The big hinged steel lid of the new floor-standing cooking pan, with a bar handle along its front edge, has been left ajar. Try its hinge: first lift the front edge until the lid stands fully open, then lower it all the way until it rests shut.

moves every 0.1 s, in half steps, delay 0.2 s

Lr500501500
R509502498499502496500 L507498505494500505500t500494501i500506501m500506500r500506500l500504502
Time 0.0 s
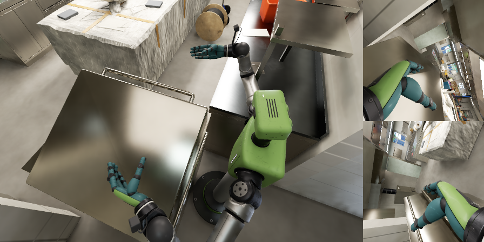C557 R523635446410490458458543580096t515488623i521606624m504606625r487607622l472604602e612700477 L456636299492491599596472505096t515512623i521394624m504394625r487393622l472396602e515704216

R523504495498506489500 L515494510487500512500t500489501i500511501m500512500r500512500l500509504
R536508491498508483500 L528490518478502523500t500489501i500512501m500512500r500512500
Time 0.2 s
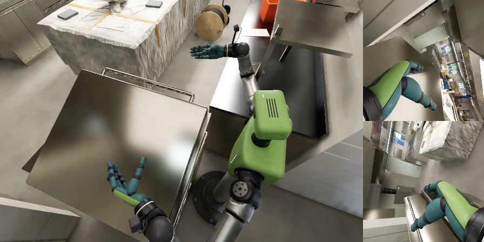C557 R523635446410490458459543580096t515488623i521606624m504606625r487607622l472604602e612700477 L456636299492492599596472505096t515512623i521394624m504394625r487394622l472396602e515704216

R547514489495510477500 L536486524470502533500t500487500i500512500m500512500r500512500
R554518488494512476500 L541486530466502537500t500488500i500511500m500512500r500512500l501505503
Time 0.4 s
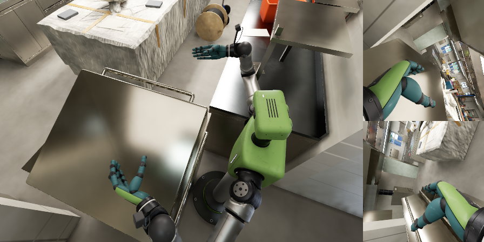C557 R526636446408495461463546581096t515488623i521606624m504606625r487607622l472604602e613698477 L458635300493497600597478506087t515504624i521403626m504402625r487402622l472402605e515703215

R559520487493512474500 L547484533463504540500t500488500i500511500m500512500r500512500l501510503
R554524488494510476500e527472497 L547484533460504539500t500495500i500502500m500501500r500506500
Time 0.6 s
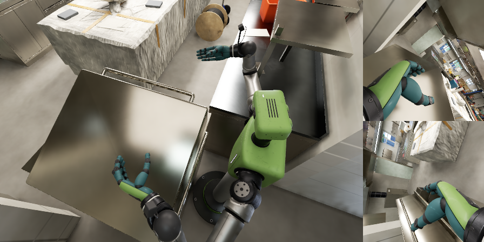C557 R532638445406502465471551581096t515488623i521606624m504606625r487607622l472604602e615695477 L462634303493509599599492507073t515497624i521410626m504409625r488409622l472404606e514701216

R550528489492508480500e548476493 L545486534462504541500t501483499i500508500m500504500r500504500l500509501
R548530491489506483500e558486490 L548486534463504540500t500497500i500503500m500503500r500502500
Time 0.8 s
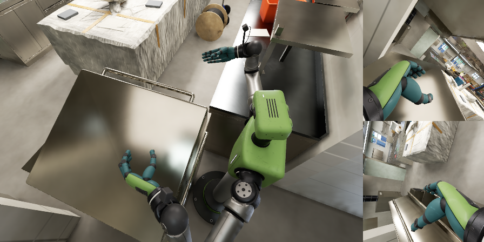C557 R538640443405510469479555581096t515488623i521606624m504606625r487607622l472604602e617692477 L467633307493522597599509506059t515490624i521417626m504416625r488416622l473411609e512698217

R544534492489504485500e577488483 L548488534462506541500t500491499i500506499
R536536491488502490500e613484466 L545488534463506540500t499505500i500499500
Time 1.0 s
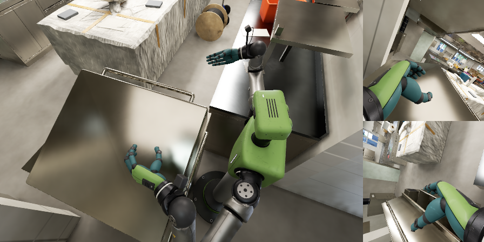C557 R543644442405515472486559580096t515488623i521606624m504606625r487607622l472604602e622689476 L472632310490534593597524502052t516484624i521419626m504416625r488418622l473416609e509696219

R532538490485502492500e639474447 L545490537462506541500i500499500
R524538491483500497500e634478436 L547490539462508541500
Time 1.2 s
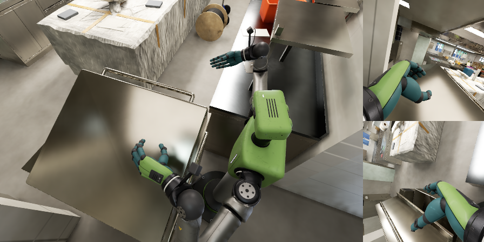C557 R547648441406519473490563577096t515488623i521606624m504606625r487607622l472604602e629688474 L477631314486545588592539495047t515482624i521421625m504419625r488419622l473417609e506693222

R516544491483496499500e612490435 L545492540463510540500
R509548492481492504500 L541492541463510540500
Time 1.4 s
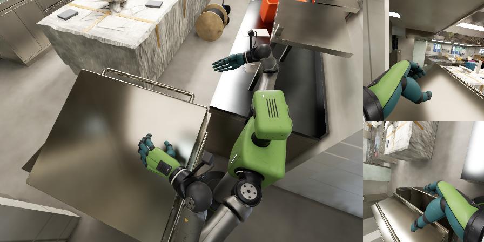C557 R551652440406520472493568573096t515488623i521606624m504606625r487607622l472604602e644686469 L482630317480555581585551487051t515485624i521420625m504419625r488419622l472417609e502689226

R503550494477490508500 L542494543463510540500
R495554494476486509500 L542496546462512538500
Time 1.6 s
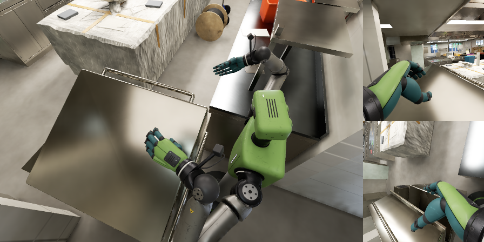C557 R552657439406517470491572569096t515488623i521606624m504606625r487607622l472604602e657684462 L486630321474562574576560476052t515486624i521420625m504419625r488419622l472417609e499685230

R486556494476484509500 L538496544462514538500
R479556495474482510500 L536498545462514538500
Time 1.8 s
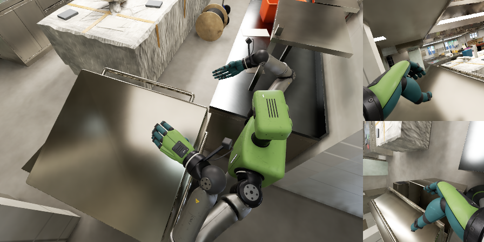C557 R552662438407511464486578561096t515488623i521606624m504606625r487607622l472604602e665686456 L491629326466568565565567464052t515486624i521420625m504419625r488419622l472417609e496680235

R470558495473482509500 L536500548462516538500
R461558493473480506500 L536502548462516538500
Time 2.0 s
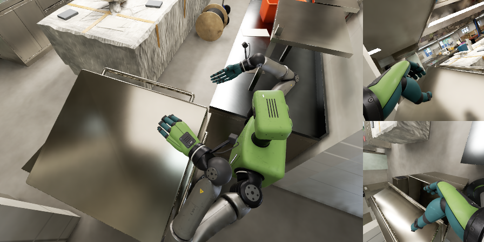C557 R550668437410504458480583552096t515488623i521606624m504606625r487607622l472604602e670689452 L494629330460571557553569451052t515486624i521420625m504419625r488419622l472417609e494675240

R451558491474478505500 L533502551462518538500
R444552489476480503500 L532504549462518535500
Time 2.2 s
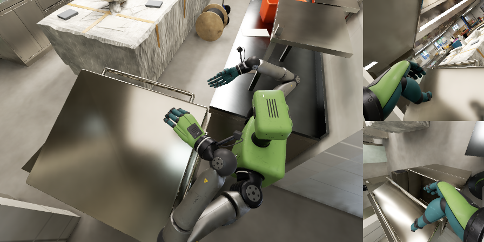C557 R547674436413497451473587542096t515488623i521606624m504606625r487607622l472604602e672691450 L498629335452573549539568438052t515486624i521420625m504419625r488419622l472417609e492670245

R435552486476478498500 L532506549462520535500
R426550484476478495500 L531506551460522534500
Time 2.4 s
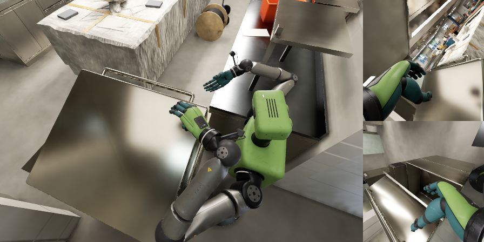C557 R541680435417490445468590531096t515488623i521606624m504606625r487607622l472604602e670691452 L502630340445572542526563426052t515486624i521420625m504419625r488419622l472417609e491665251

R420548484479478492500 L529508552460522534500
R414544481481478488500 L528510551460522534500
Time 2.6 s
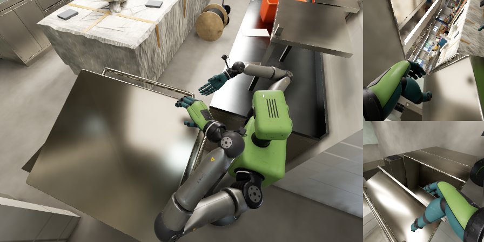C557 R534685433422485439467592519096t515488623i521606624m504606625r487607622l472604602e664690457 L505630345438570536512553416052t515486624i521420625m504419625r488419622l472417609e490661256

R409542478482480484500 L528510551460522534500
R409538478484482482500 L525512551460522534500
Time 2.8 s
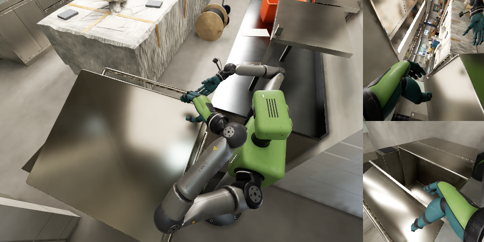C557 R525689431427482434469594509096t515488623i521606624m504606625r487607622l472604602e655690464 L508631351432567531499541409052t515486624i521420625m504419625r488419622l472417609e490656262

R419532480487484482500 L526514549459524532500
R431526482491488484500 L525514548458524531500
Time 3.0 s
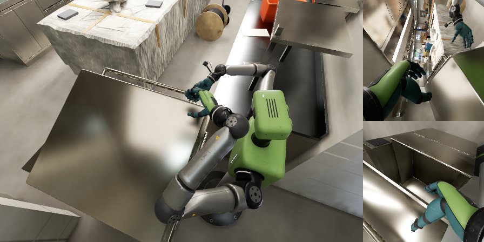C557 R515693428431482429474597501096t515488623i521606624m504606625r487607622l472604602e642690470 L510632356426562527486525404052t515486624i521420625m504419625r488419622l472417609e490652268

R450518487495492488500 L522516548459524530500
R471510492497494494500 L522518548459524530500
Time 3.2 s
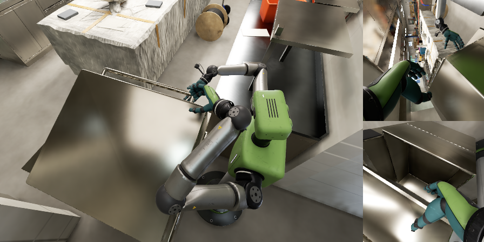C557 R507697426435483426481598494096t515488623i521606624m504606625r487607622l472604602e630691475 L513633361421557524476507403052t515486624i521420625m504419625r488419622l472417609e491648274

L522520548459526530500
R499500501 L521520546459526530500
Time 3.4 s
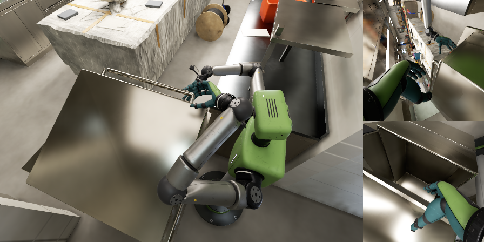C557 R502698425436484425484598492096t515488623i521606624m504606625r487607622l472604602e622692476 L515635366417551523467489406052t515486624i521420625m504419625r488419622l472417609e493645280

R500500500 L518522543459524530500
L518524543458524528500e525474545
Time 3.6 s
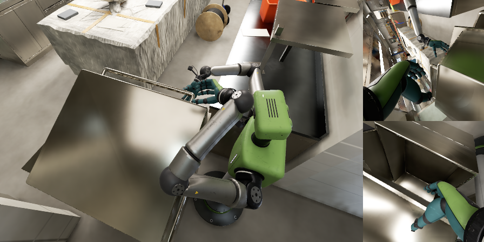C557 R501699425437484424485598492096t515488623i521606624m504606625r487607622l472604602e619692477 L518637372414546524461471413052t515486624i521420625m504419625r488419622l472417609e494643287

L518526543456526529500e537458526
L517526542458526528500e546448515
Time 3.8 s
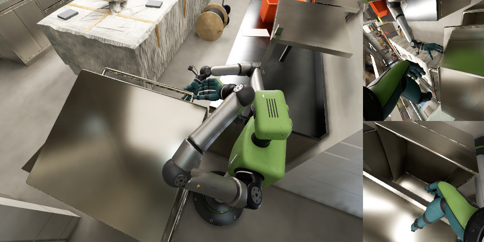C557 R501699425437484424485598492096t515488623i521606624m504606625r487607622l472604602e619692477 L519639376411539525458453423052t515486624i521420625m504419625r488419622l472417609e496640293

L515526540458526528500e540462528
L514526539458524525500e535472535
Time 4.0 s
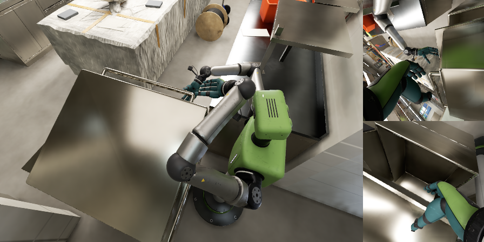C557 R501699425437484424485598492096t515488623i521606624m504606625r487607622l472604602e619692477 L521642381410534527457436436052t515486624i521420625m504419625r488419622l472417609e500636296

L511524536462522521500e537472531
L509520527471518519500e530480527
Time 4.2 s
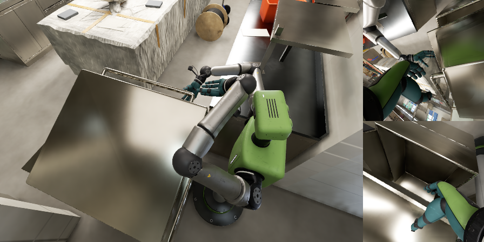C557 R501699425437484424485598492096t515488623i521606624m504606625r487607622l472604602e619692477 L523645386409529531459423452052t515486624i521420625m504419625r488419622l472417609e505631299

L508514520478514515500
L504510513486508508500
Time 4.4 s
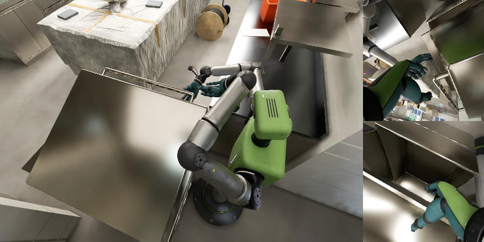C557 R501699425437484424485598492096t515488623i521606624m504606625r487607622l472604602e619692476 L524647389410526534462414466052t515486624i521420625m504419625r488419622l472417609e509628302

hold
L500500500
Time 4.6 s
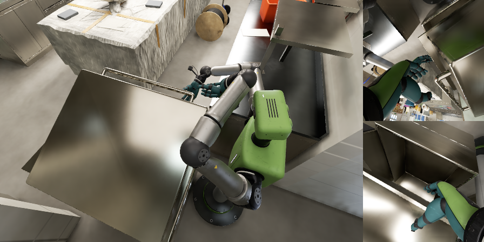C557 R501699425437484424485598492096t515488623i521606624m504606625r487607622l472604602e619692477 L525648391410525536465410474052t515486624i521420625m504419625r488419622l472417609e511627305

hold
Lt500499500i500501500m500501500l500501500
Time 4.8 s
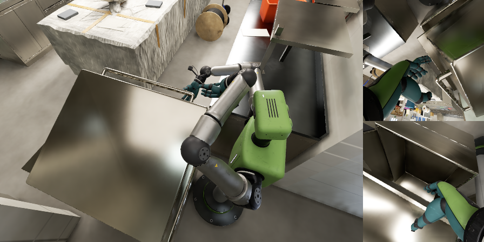C557 R501699425437484424485598492096t515488623i521606624m504606625r487607622l472604602e619692476 L525649392410525536465410475052t515486624i521420625m504419625r488419622l472417609e511627306

R490500490e490492501 L493506493t500495500i500505500m500505500r500505500l500506500
R477502475 L482514481
R465498462 L467522473t500495500i500505500m500505500r500505500l500506500
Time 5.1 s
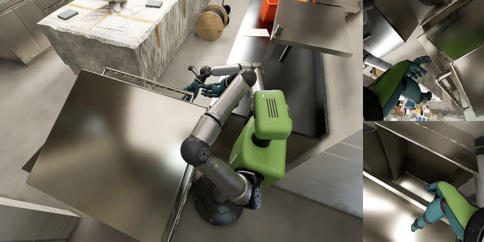C557 R501699425437484424485598492096t515488623i521606624m504606625r487607622l472604602e619692476 L525648392410525536465410475052t515486624i521420625m504419625r488419622l472417609e511627306

R465492459 L457526471t500496500i500505500m500505500r500505500l500506500
R470484465 L456526478t500497500i500505500m500505500r500505500l500506500
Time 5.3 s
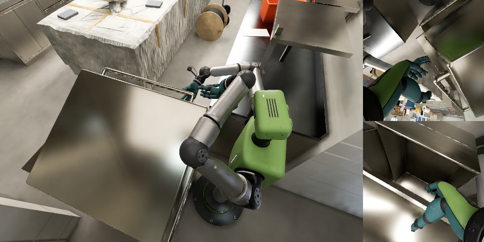C557 R499699422437484424484598492096t515488623i521606624m504606625r487607622l472604602e616691477 L523650390410525536465410475045t515483624i521423625m504423625r488422622l472422609e509628304

R478478474 L458522487t500497500i500505500m500505500r500505500l500506500
R487478482 L466516496t500496500i500505500m500505500r500505500l500505500
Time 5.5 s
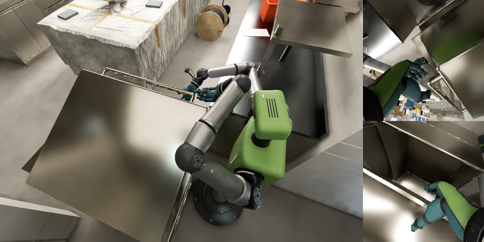C557 R495698418437484424485598492096t515488623i521606624m504606625r487607622l472604602e611691477 L519653387410524536465410475040t515481624i521426625m504425625r488425622l472425609e506630300

R493484490 L476512498i500505500m500505500r500505500l500505500
R499490496 L486506499t500496500i500505500m500505500r500505500l500505500
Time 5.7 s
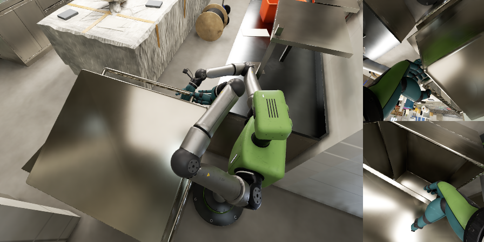C557 R493696415437484424485598492096t515488623i521606624m504606625r487607622l472604602e608690477 L514655385410525536465410475035t515479624i521429625m504429625r488428622l472429609e503633298

Lt500496500i500505500m500505500r500505500l500505500
Lt500496500i500505500m500505500r500505500l500505500
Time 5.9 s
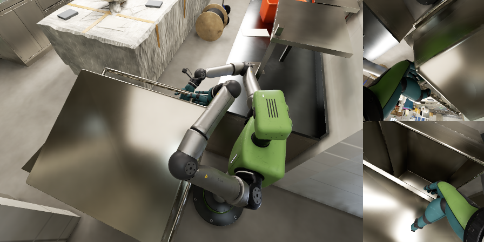C557 R492694414437484424485599492096t515488623i521606624m504606625r487607622l472604602e606690477 L512656385410525536465410475031t515477624i521431625m504431625r488430622l472431609e501634297

R500500500 Lt500496500i500506500m500505500r500505500l500505500
Lt500496500i500506500m500505500r500505500l500505500
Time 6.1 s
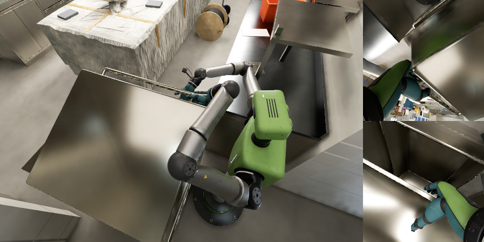C557 R492693413437484424485599492096t515488623i521606624m504606625r487607622l472604602e606690477 L510657385410525536465410475025t515475624i521435626m504435625r488434622l472435609e501635297

Lt500496500i500506500m500505500r500505500l500505500
Lt500495500i500506500m500505500r500501500l500505500
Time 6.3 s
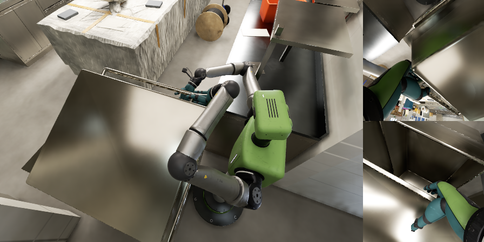C557 R492693413437484424485599492096t515488623i521606624m504606625r487607622l472604602e606690477 L510657385410525536465410475021t515473624i521437626m504437625r488436622l472437609e501635297

Lt500495500i500501500m500505500l500505500
Lt500495500m500506500r500499499l501505500
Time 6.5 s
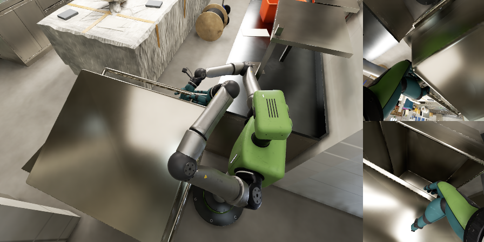C557 R492693413437484424485598492096t515488623i521606624m504606625r487607622l472604602e606690477 L510657385410525536465410475014t515470624i521441626m504441626r487439622l472441609e501635297

Lt500495500m500501499
Lt500495500i500501499m500500499
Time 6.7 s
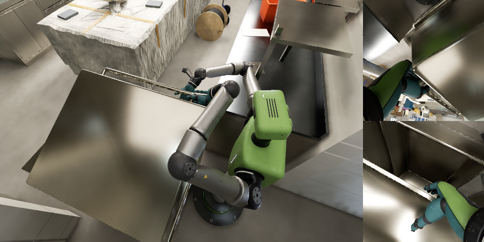C557 R492693413437484424485598492096t515488623i521606624m504606625r487607622l472604602e606690477 L511657385410525536465410475011t515468624i521442626m504443626r487439622l472443609e501635297

Lt500495500
Lt500495500
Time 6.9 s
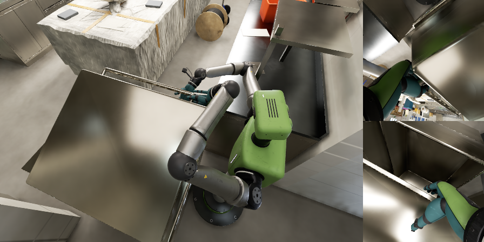C557 R492693413437484424485598492096t515488623i521606624m504606625r487607622l472604602e606690477 L510657385410525536465410475007t515465624i521442626m504444626r487438622l473447609e501635297

R499490496 L495490494503500500500t500499499i500502499
R498474491500500503500 L486478488504500502500t501486495i499509497m500505498r500502499
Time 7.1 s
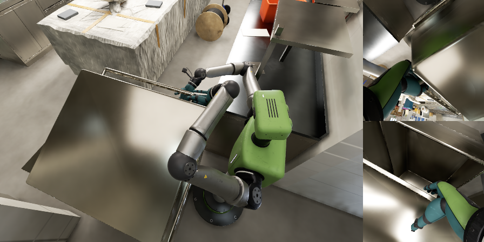C557 R492693413437484424485598492096t515488623i521606624m504606625r487607622l472604602e606690477 L510657385410525536465410475005t515462625i521442626m504443626r487438621l473447609e501635297

R495456483501500504500 L480460475508498503500t503475488i499517494m500510496r501504499
R494440473503500506500 L476440459514496503500t504470484i499524491m500513494r501507498e503490448
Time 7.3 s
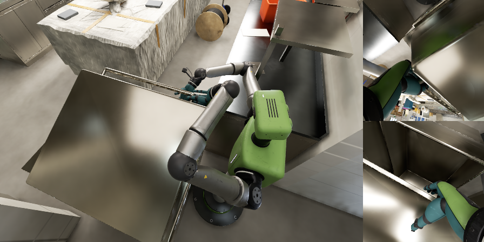C557 R492693413437484424485598492096t515488623i521606624m504606625r487607622l472604602e606689477 L510656385410525536465410475005t515460625i521440626m504442626r487436622l473447609e501635296

R490416460504498510500i500495502m500494502 L470418438518494505500t503478487r502509497
R486404453504498513500m500492502r500494502 L467406427521494505500
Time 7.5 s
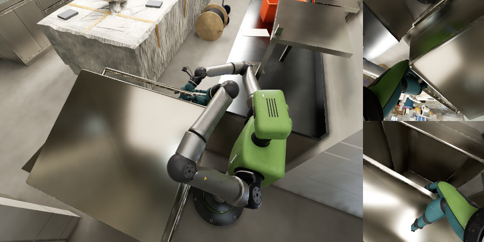C557 R492690413437484424484598493096t515488623i521610623m504612624r487611620l472604602e605688477 L509655384410524537465410474000t516451621i521434627m504440627r486430623l473447609e500635294

R485402448504498513500i500492503m500490502r500493502e458460493 L466406422521494505500r501509497
R484400444502498514500m500489502r500493502e455454490 L465404415521494505500r501508497
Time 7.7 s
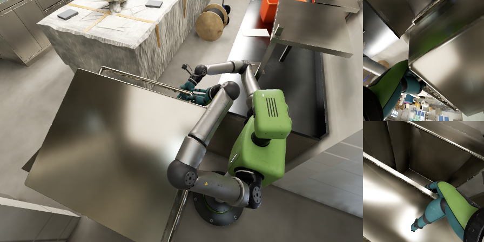C557 R491685410437484424482598494096t515488623i521611622m504613624r487612620l472605602e602686477 L507650381410522537466411470000t516449620i524434627m504441627r486429623l473447609e501634287

R481402441502498514500i500491503m500488502r500492502 L464406414521492502500
R481404438502498514500i500490504m500488503 L464410414521492502500t504482489r501507498
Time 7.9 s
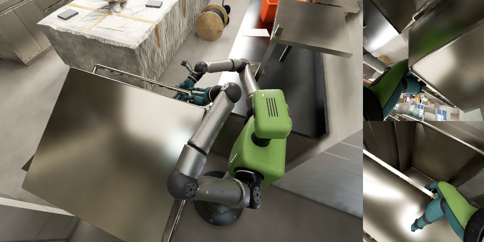C557 R490676406438484423479598496096t515488623i521611622m504612624r487611620l472605602e598682476 L505642374409518537468413463000t516448620i525435627m504441626r487428623l473447609e501634280

R480406437502496514500m501488503r501493502 L464414411520494504500
R480404434501496516500i500490504m501488503 L461416408520494504500r501506499e513512428
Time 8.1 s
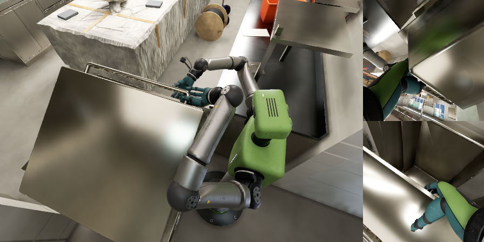C557 R488664400440484422475597499096t515488623i521609623m504610624r487608621l472605602e593677475 L501632365408515535470416455000t515448619i526435627m504442626r486428622l473447609e501635272

R479406430501498516500r501495502 L461420405521494502500e514512430
R479410430501498516500i500490503m501488502 L464424405520494501500
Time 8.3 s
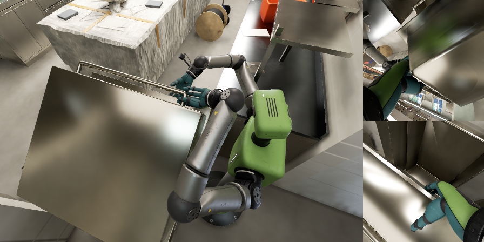C557 R487656395441484421472596501096t515488623i521608623m503609625r487607621l472605602e588673473 L498624357407512534471419449000t515448619i526435627m504442626r486427622l473447609e502636266

R476410427501496516500r501497501 L461426402520494501500
R476414424501496516500i501491503m501489502r501498501e452448460 L461430402520494501500
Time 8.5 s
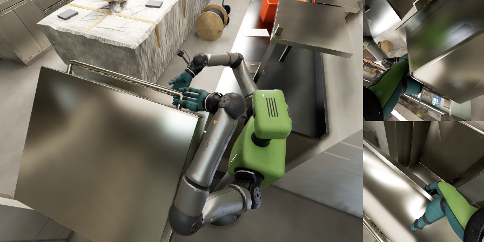C557 R485647389442483420468595503096t515488623i521607624m503608625r487605622l472605602e582668470 L494617348406509533472422443000t516448619i526436626m504444625r487427622l473447609e503637259

R476414421499496517500e454446456 L461434399520494501500
R476414418499496517500r500501500e452448451 L462434397521494499500
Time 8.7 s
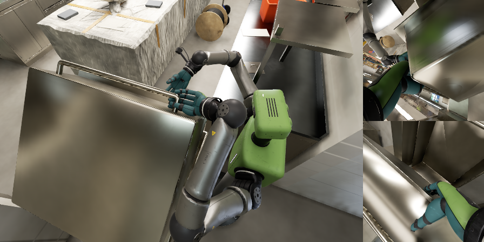C557 R483639382444483419465594504096t515488623i520605624m503606625r488604623l472605602e577662466 L490610340406508532473426438000t516448619i526437626m504444625r487426622l473447609e504639253

R473420418499496517500m502490502e454452447 L460440398520494498500
R475422417499496517500r500502499 L462444397518494499500
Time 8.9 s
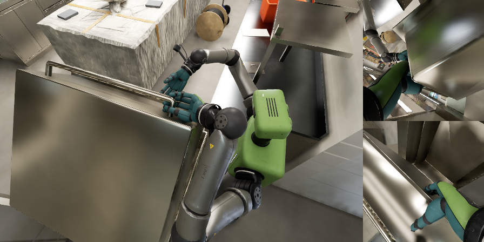C557 R481632376445482418462592505096t515488623i520606624m503606625r488603623l472605602e572656462 L487605330405506531474430433000t516448619i526437626m504444625r487426622l473447609e505642248

R474424413499496517500r500502499 L459446394518494499500
R471426410499496517500r500502499 L459448391520494498500e517514465
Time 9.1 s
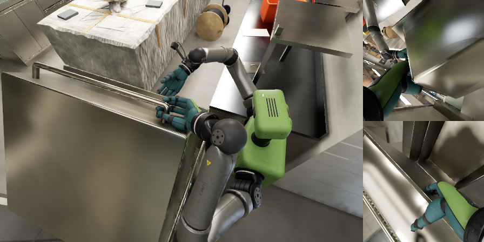C557 R478624368447481417458591506096t515488623i520605624m503606625r488604623l472605602e567651456 L483599321405506530474435429000t516448619i526438626m504445625r487426622l473447609e506644244

R471430410501496518500m503490501 L459452391520494498500e518512467
R472434408501496518500i501493502 L460456392520494498500e515510472
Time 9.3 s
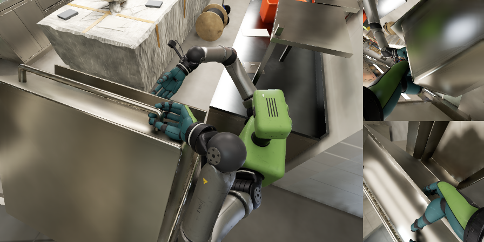C557 R476618361448481417455589507096t515488623i521605624m503607625r488605622l472605602e563646450 L479595311404505528475439425000t516447619i526438626m504445625r487426622l473447609e507646240

R473436406501496518500 L458460389520494498500r501506498e514510476
R473438406501494518500 L458464389520494498500e514506479
